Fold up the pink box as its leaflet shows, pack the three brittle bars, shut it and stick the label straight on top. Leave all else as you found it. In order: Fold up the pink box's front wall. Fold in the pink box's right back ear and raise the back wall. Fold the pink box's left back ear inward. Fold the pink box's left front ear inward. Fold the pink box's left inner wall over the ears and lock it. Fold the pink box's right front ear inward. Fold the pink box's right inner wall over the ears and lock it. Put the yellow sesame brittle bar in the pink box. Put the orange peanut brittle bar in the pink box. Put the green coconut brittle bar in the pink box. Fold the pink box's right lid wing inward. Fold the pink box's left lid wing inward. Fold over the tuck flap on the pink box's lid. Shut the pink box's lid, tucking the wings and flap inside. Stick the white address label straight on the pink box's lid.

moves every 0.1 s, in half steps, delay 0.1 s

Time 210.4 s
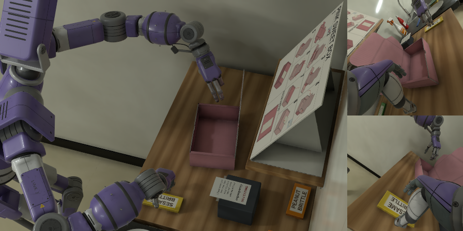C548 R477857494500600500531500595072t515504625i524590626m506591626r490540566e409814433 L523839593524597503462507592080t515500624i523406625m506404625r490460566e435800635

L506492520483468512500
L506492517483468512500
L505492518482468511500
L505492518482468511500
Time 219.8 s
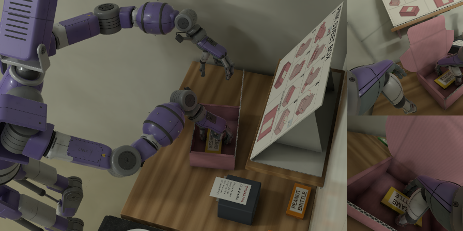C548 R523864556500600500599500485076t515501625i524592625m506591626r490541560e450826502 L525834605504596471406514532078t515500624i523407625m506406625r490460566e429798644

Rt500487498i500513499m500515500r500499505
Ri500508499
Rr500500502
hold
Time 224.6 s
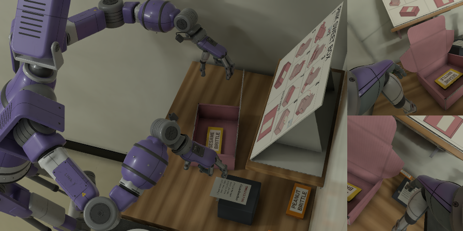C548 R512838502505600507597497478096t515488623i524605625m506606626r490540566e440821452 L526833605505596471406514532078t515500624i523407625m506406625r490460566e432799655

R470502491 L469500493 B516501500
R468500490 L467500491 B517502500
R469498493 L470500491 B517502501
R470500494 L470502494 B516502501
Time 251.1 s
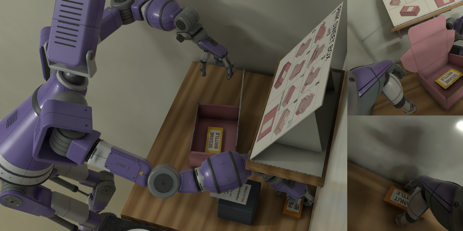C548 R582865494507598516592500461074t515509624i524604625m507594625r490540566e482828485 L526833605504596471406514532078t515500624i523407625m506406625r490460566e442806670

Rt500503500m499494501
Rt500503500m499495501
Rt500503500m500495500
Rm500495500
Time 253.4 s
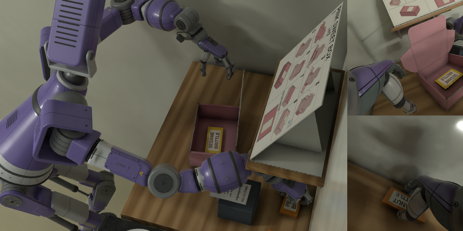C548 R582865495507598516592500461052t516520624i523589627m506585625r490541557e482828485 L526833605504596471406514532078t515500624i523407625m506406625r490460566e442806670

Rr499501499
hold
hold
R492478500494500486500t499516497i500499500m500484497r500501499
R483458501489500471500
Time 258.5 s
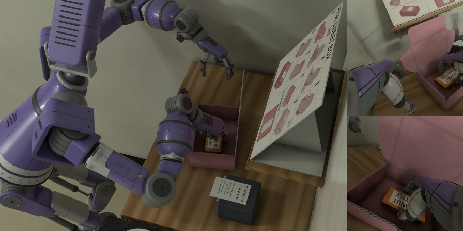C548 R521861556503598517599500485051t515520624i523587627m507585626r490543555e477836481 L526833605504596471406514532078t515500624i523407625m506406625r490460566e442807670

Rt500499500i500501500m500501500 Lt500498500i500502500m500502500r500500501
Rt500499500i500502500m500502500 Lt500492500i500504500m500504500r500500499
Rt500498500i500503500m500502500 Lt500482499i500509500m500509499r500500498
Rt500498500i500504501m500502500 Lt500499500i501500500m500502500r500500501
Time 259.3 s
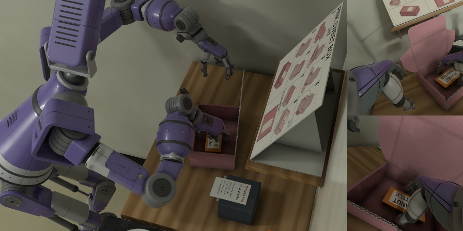C548 R521862556503598517599500485079t515503625i523601626m506594626r490540561e477836481 L526834605504596471406514532070t515495625i524410626m506410626r490460566e442807670

Rt500497500i500501500r500500504
Ri500499500
Rr500500502
Ri500497500
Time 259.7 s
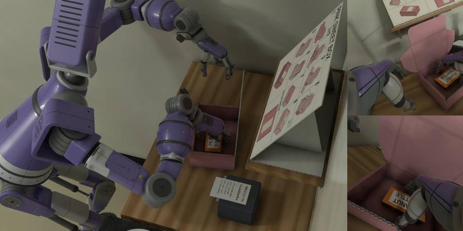C548 R521861556503598517599500485082t515500625i523600626m506594626r490540565e477836481 L526833605504596471406514532070t515496625i524410626m506410626r490460566e442807670

R500476500i500497500e507484498
R500436497i500496500e517464502
R498410485i500496500 L508504515
R493406469501496499500 L521510539
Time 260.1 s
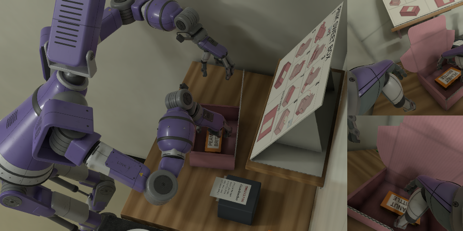C548 R521853556503598517599500484079t515500625i523596626m506594626r490540566e478833482 L526834605504596471406514532071t515496625i524410626m506410626r490460566e442806670

R489424444503494497500 L539512552503500500500
R486454418503492494500 L551512548507500501500
R485478402504490493500 L562512530511498500500
R483488397505488491500e422484387 L568510512514496499500
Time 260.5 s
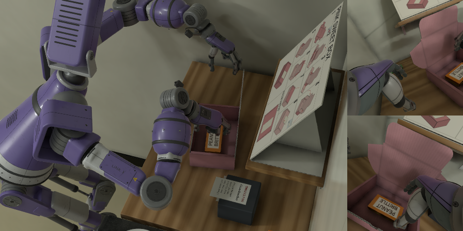C548 R518839540506598520599496490078t515500625i523594626m506594626r490540566e473826466 L537836615504597475406512532071t515496625i524410626m506410626r490460566e446808667

R479488396505488491500e406470383 L574510500518494501500
R476484399505490491500 L573506494520494499500
R473482399505490491500 L575508493523494499500
R471478399505488491500 L576506491523494499500e561474425
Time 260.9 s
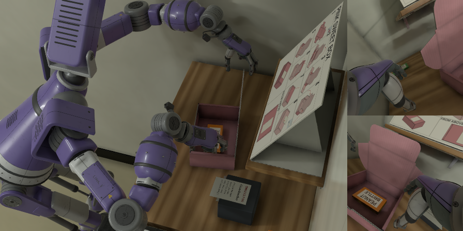C548 R514837521510597524599490497078t515500625i523594626m506594626r490540566e458821449 L550838616504599486405508530071t515496625i524410626m506410626r490460566e455806658

R476482423504490493500 L576508489521494498500
R489490462 L576506491521494498500
L562508495517496499500
hold
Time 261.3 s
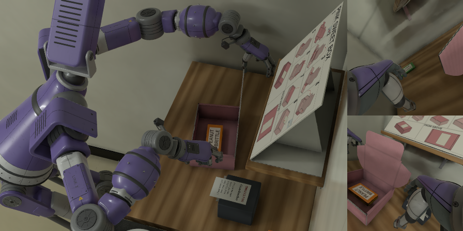C548 R511834509513596526599486502078t515500625i523594626m506594626r490540566e437809435 L567840614503600502404503528071t515496625i524410626m506410626r490460566e470801636

L508500500
hold
hold
L500500500
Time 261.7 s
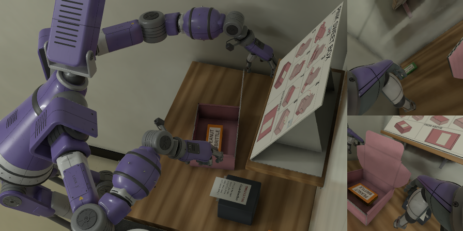C548 R511834509513596526599486502078t515500625i523594626m506594626r490540566e437809435 L568840615504600503404503527071t515496625i524410626m506410626r490460566e470801635

R500500503 L497500503500498500500 B500500499
R500498506 L495500509 B500500497
R502500507500498500500 L495500512500498500500 B501500495
R503500508500496500500 L494500516500498500500 B501501494
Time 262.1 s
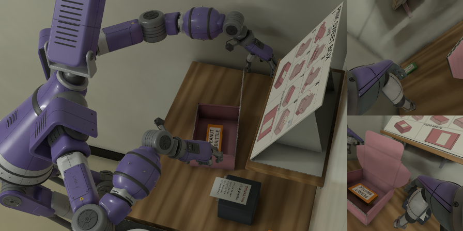C548 R510834509513596526599486502078t515500625i523594626m506594626r490540566e437809435 L567840615504600503404503527071t515496625i524410626m506410626r490460566e470801636

R505500513500496500500 L492500517500496500500 B501501492
R503500517500496500500 L490500523500496500500 B502501490
R502500518500496500500 L487500526500496500500 B502501489
R505500518500496500500 L485502527500496500500 B502501488
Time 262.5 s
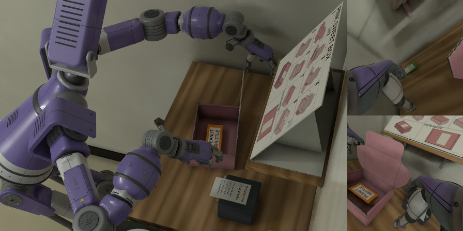C548 R511834509513596526599486502078t515500625i523594626m506594626r490540566e437811436 L568840615504600503404504527071t515496625i524410626m506410626r490460566e471801638

R505500521500494500500 L483500533500494500500 B502501486
R505500524500494500500 L482498538500494500500 B502501485
R507500525500494500500 L482500538500494500500 B503501484
R507500528500494500500 L482502540500492500500 B503501483
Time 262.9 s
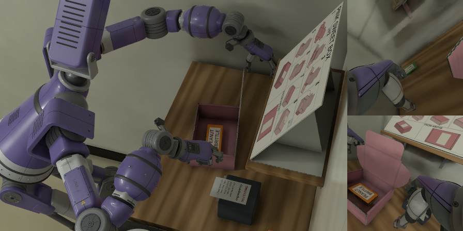C548 R511833509513596526599486502078t515500625i523594626m506594626r490540566e439816437 L567840615505600503404504527071t515496625i524410626m506410626r490460566e472802643

R505502530500492500500 L479500543500492500500e479496538 B503501481
R505500532500492500500 L476500546500492500500e477494539 B503502480
R507498531500492500500 L475498548500492500500 B503502480
R507500534500492500500 L475502550499492501500 B503502479
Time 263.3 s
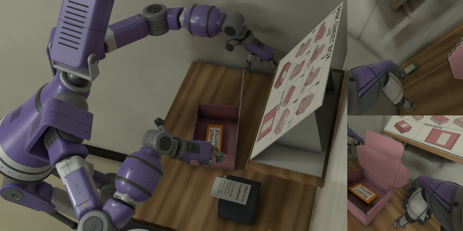C548 R511833509513596526599486502078t515500625i523594626m506594626r490540566e439818437 L567840614505600503404504527071t515496625i524410626m506410626r490460566e473802646

R508502535500490500500 L474502552499492501500 B504501477
R508500535500490500500 L472500553500492500500 B504501476
R507500537500490500500 L472500556501490501500 B504502476
R507500539500490500500 L471500558500490500500 B504502476
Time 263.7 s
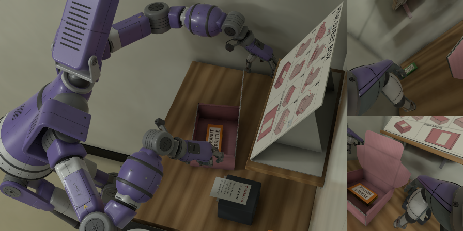C548 R511834508513596526599486502078t515500625i523594626m506594626r490540566e440822439 L568840614505600503404504527071t515496625i524410626m506410626r490460566e475803651

R509500541500490500500 L470498559500490500500 B504502475
R509500538500490500500 L471500558500490500500 B504502475
R509500538500490500500 L471500558500490500500e466494540 B504502474
R509500541500490500500 L470500559499490501500 B504502474
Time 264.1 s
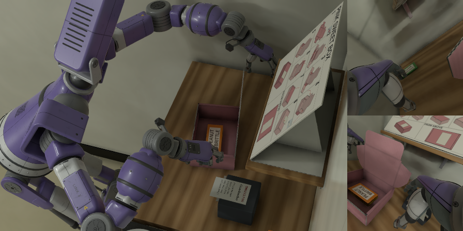C548 R511834509513596526599486502078t515500625i523594626m506594626r490540566e440824440 L568840615505600503404504527071t515496625i524410626m506410626r490460566e476803654

R509500541500490500500 L470500559499490501500 B504502474
R507500539500490500500 L471500558501490501500 B504502475
R507500539500490500500e529502519 L470500559501490501500 B504502475
R509500538500490500500e526500516 L471500558500490500500 B504501475
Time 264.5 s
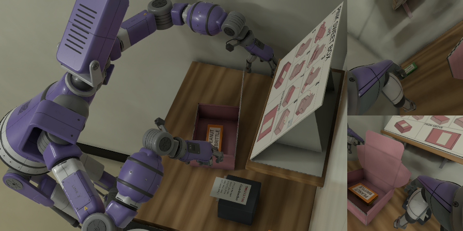C548 R511834509513596526599486502078t515500625i523594626m506594626r490540566e440826441 L568840614505600503404504527071t515496625i524410626m506410626r490460566e478803656

R509500538500490500500 L472500556500490500500 B504501476
R507500537500490500500 L472500556500490500500 B504502476
R508500535501492499500 L472500553500492500500 B504502476
R508500535501492499500 L474500555499492501500 B503502477
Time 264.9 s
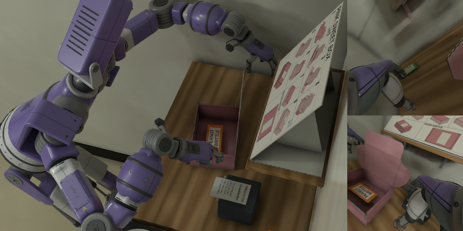C548 R511834508513596526599486502078t515500625i523594626m506594626r490540566e439826442 L568840614505600503404504527071t515496625i524410626m506410626r490460566e478803658

R508500535500492500500 L474500552499490501500 B503502478
R505498532500492500500 L474500549501490501500 B503502479
R505500532500492500500 L476502546501492501500 B504501480
R507502531500492500500 L479500543500494500500 B504501480
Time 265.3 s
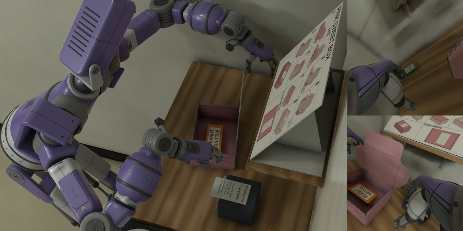C548 R510833509513596526599486501078t515500625i523594626m506594626r490540566e439827443 L567840615505600503404504527071t515496625i524410626m506410626r490460566e479803659

R507500525500492500500 L482500540500494500500 B503501482
R505498527500492500500 L480500539500494500500 B502501483
R504498525500494500500 L480500539500494500500 B502501484
R504500523500494500500 L483500533500494500500 B502501486
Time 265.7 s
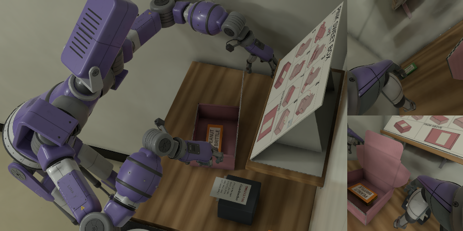C548 R510833508513596526599486502078t515500625i523594626m506594626r490540566e438827443 L568840614505600503404504527071t515496625i524410626m506410626r490460566e479803659

R505502518 L485500527500494500500 B502501487
R505502518500496500500 L487500526 B502501488
R503500514500496500500 L490500523500496500500 B502501490
R502500513500496500500 L492500520 B501501492
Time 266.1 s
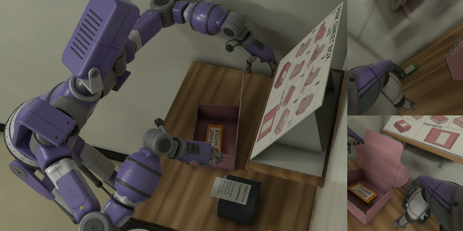C548 R510834508513596526599486501078t515500625i523594626m506594626r490540566e437828444 L568840614505600503404504527071t515496625i524410626m506410626r490460566e479803659

R503500511 L494500516501496501500 B501501493
R502500510500498500500 L493500513 B501501495
L495500509 B501500496
R501500501
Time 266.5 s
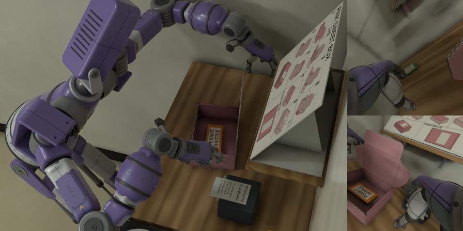C548 R511834508513596526599486501078t515500625i523594626m506594626r490540566e437828445 L568840614505600504404503527071t515496625i524410626m506410626r490460566e480802659

L499498501
hold
hold
hold
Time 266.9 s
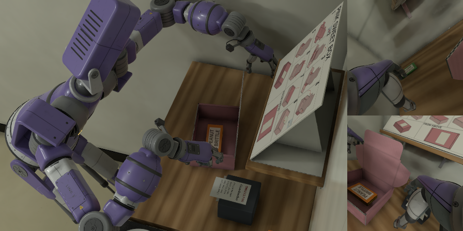C548 R511834508513596526599486501078t515500625i523594626m506594626r490540566e437828444 L568840614505600504404503528071t515496625i524410626m506410626r490460566e480802659

hold
L539500490503500500500
L579500483508500500500
L597502475510500501500
L598502476511498500500
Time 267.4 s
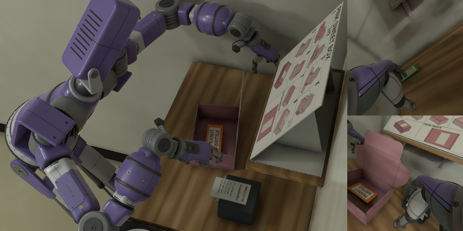C548 R510834508513596526599486501078t515500625i523594626m506594626r490540566e437828444 L575840612504600506404503528071t515496625i524410626m506410626r490460566e486803654

L597502478510498498500
L597508478510500498500
L588528478510500498500e560502409
L574550482508498497500e546506418
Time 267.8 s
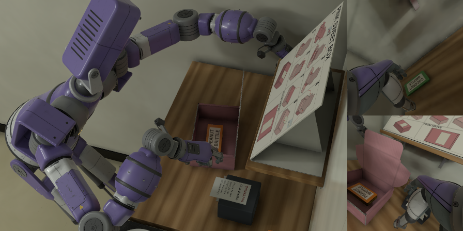C548 R511834508513596526599486501078t515500625i523594626m506594626r490540566e437828444 L596841608503599513404500527071t515496625i524410626m506410626r490460566e503804637

L549568488506498497500
L527576495
L510556498
L504528498
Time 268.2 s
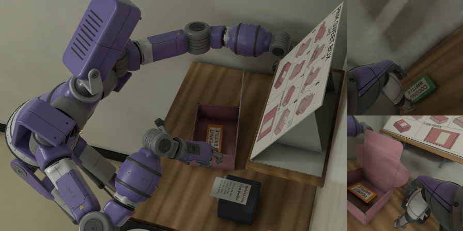C548 R511834508513596526599486501078t515500625i523594626m506594626r490540566e437828444 L607853605504599516404499526071t515496625i524410626m506410626r490460566e510807623

hold
hold
hold
hold
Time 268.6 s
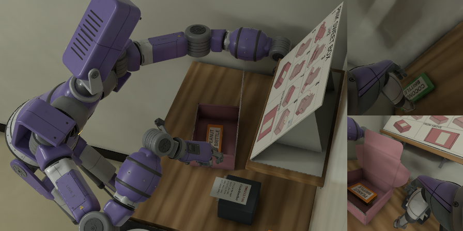C548 R511834508513596526599486501078t515500625i523594626m506594626r490540566e437828444 L607857605504599517404500527071t515496625i524410626m506410626r490460566e510809623

L500516500t500497500i500504500m500505500
L500530497
L500536497t500497500i500504500m500505500
L500530497t500497500i500504500m500505500
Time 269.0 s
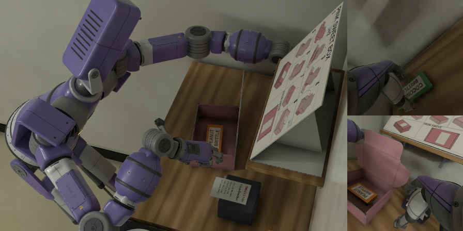C548 R511834508513596526599486501078t515500625i523594626m506594626r490540566e437828444 L607861605504599517404500527065t515494625i524414626m506414626r490460566e510810623

L500520500t500497500i500504500m500505500
L499514499i500504500m500505500
Lt499497500i500505500m500506500
L500502500t499497500i500505500m500500499
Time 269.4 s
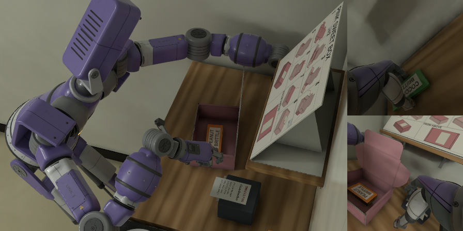C548 R511834508513596526599486501078t515500625i523594626m506594626r490540566e437828444 L607865605504599517404500526055t515490625i524419626m506421626r490460566e510812622

Lt500496500i500505500
Lt500501500i500505500
Lt500498500i499502500m500502500
Lt500492499i499504499m500506499r500500498
Lt501485499i499506499m500508499r500500497
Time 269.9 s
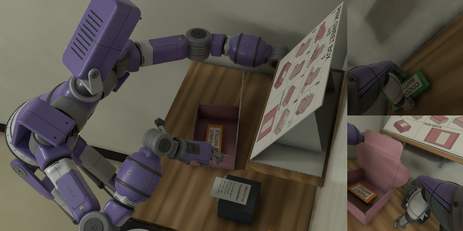C548 R511834508513596526599486501078t515500625i523594626m506594626r490540566e437828444 L607865605504599517404500526053t515490625i524423626m506421625r490460566e510812622

Lr500500497
Lt501485498i499509499m500508499r500500497
Lr500500497
L500496500
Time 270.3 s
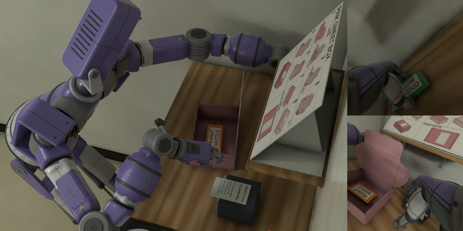C548 R511834508513596526599486501078t515500625i523594626m506594626r490540566e437828444 L607865605504599517404500526050t515488625i524423625m506423625r490460562e510812622

L500474500r500499497
L496450502
L476428508
L454420517i500508499r500499498
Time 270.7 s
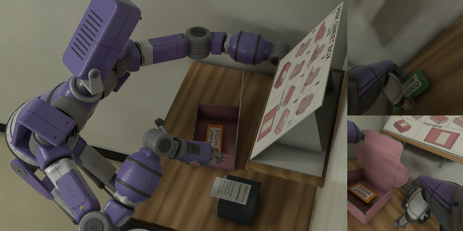C548 R511834508513596526599486501078t515500625i523594626m506594626r490540566e437828444 L607860605505599517404500527050t515489624i523423625m506423625r490459559e510810623

L430426525500498500500e454470585
L413444526e445474588
L400462525500496503500r500499499
L393472524500496503500
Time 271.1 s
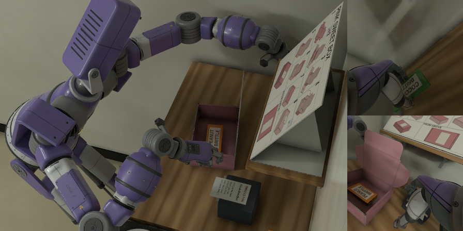C548 R511834508513596526599487501078t515500625i523594626m506594626r490540566e437828444 L591845610505598517403501525050t515489624i524423626m506423625r490458557e497804644

L389476525
L399480524499498501500
L434488515
hold
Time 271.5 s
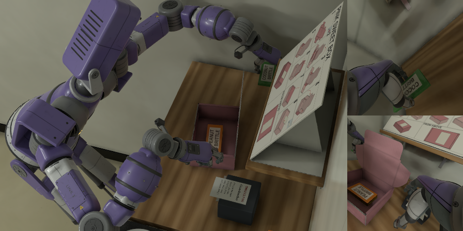C548 R511834508513596526599486501078t515500625i523594626m506594626r490540566e437828444 L572840614505598517403501524050t515489624i524423626m506423625r490457556e485803655

L499500499500500503500
L503500500
hold
R500500497 L501500496 B499500501
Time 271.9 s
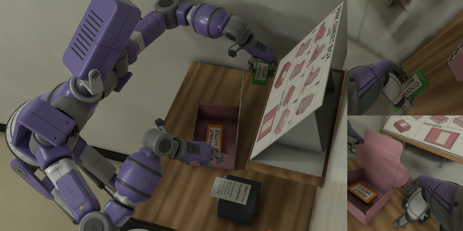C548 R511834508513596526599486501078t515500625i523594626m506594626r490540566e437828444 L569840615504598517403500523050t515489624i524423626m506423625r490457556e483803657

R501500493500502500500 L508500488500502500500 B498500504
R502500486 L512500481 B496499506
R504500481500504500500 L516498474500504500500 B495499509
R502500477500506500500 L520498467500506500500 B494499511
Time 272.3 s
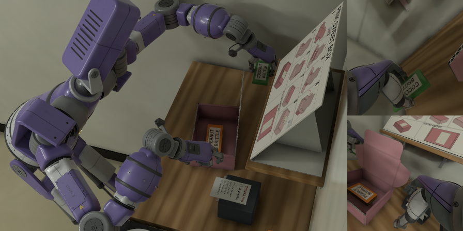C548 R511834508513596526599487501078t515500625i523594626m506594626r490540566e437828445 L569840614504598517403500523050t515489624i524423626m506423625r490457556e483803656

R505500474500506500500 L525498461500506500500 B492499514
R506500470500506500500 L529500456500506500500 B491499516
R504500466500506500500 L531500452500508500500 B490498518
R506500462500508500500 L536500446500508500500e541496462 B489498520
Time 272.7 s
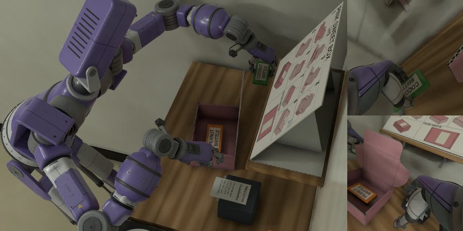C548 R511834508513596526599486501078t515500625i523594626m506594626r490540566e436828445 L569839614504598517403500523050t515489624i524423626m506423625r490457556e483804655

R507500460500510500500 L539500440501508499500e541492459 B488498521
R508500456500510500500 L540498436500508497500e542498455 B487498522
R507500454500510500500 L541500435500510500500e543504450 B487498523
R507500452500510500500 L544500432500510500500e545502446 B487498524
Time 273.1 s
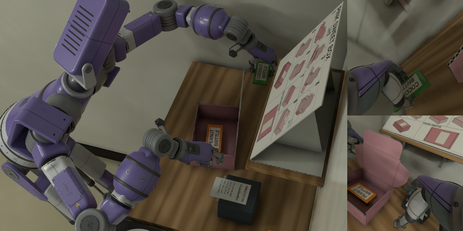C548 R511834508513596526599487501078t515500625i523594626m506594626r490540566e434827446 L569840614504598517403500523050t515489624i524423626m506423625r490457556e482803653

R508502453500510500500 L544500432500510500500e543500445 B487498524
R509498452499510499500 L544498432499510499500e542498443 B486497524
R507500454500510500500 L544498432500510500500e540498439 B486497524
R505500453500510500500 L541498432501510499500e543496436 B486498524
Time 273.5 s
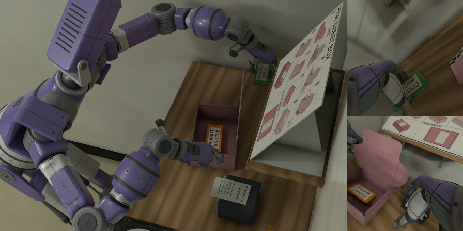C548 R511834507513596526599486501078t515500625i523594626m506594626r490540566e432826448 L570840614504599516403499524050t515489624i524423626m506423625r490457556e479803647

R508500456500508500500 L540498436501508499500 B487498523
R508500459500508500500 L542500440500508497500 B488498522
R506500462500508500500 L537498442499508499500 B489498521
R506500462500508500500 L535500445500508500500 B489498519
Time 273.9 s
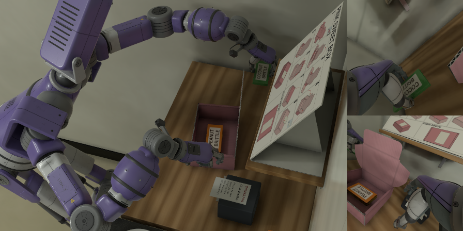C548 R511834507513596526599487501078t515500625i523594626m506594626r490540566e431826449 L570840614504598517403500523050t515489624i524423626m506423625r490457556e476802641

R507500469500508500500 L529500454500508500500 B490499517
R506500473500506500500 L527500459501506499500 B491499515
R505500477499504499500 L523498467500504497500 B493499512
R503500479499504499500 L520500472501504499500 B495499510
